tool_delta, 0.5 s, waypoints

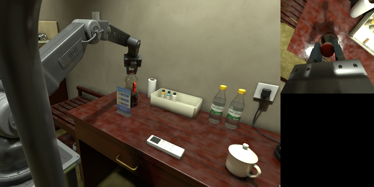R -42 233 903, -8 90 42, 98 0 19, 35. Camera 467, 2 39 92, 100 -5 0

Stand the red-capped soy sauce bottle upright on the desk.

R499500502500500500527
